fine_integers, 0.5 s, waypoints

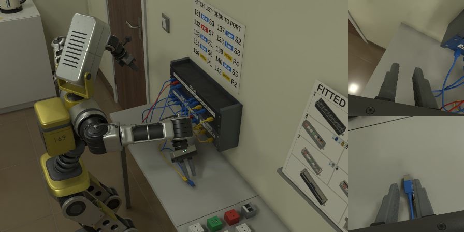R 420 -245 50, 2 -66 -76, -100 -2 0, 22. L 407 330 305, 56 13 -82, 23 -97 0, 23. Base. Camera -209 -1341 1245, 37 73 -57, 89 -45 0
42024,-24510,4998,18294,-17897,6859,2189,40735,33011,30538,-29173,-3356,-9182,2285,0,0,0

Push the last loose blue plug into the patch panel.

42236,-26364,1931,18249,-18120,6564,2189,40744,32999,30573,-29169,-3357,-9176,2285,19,1,1
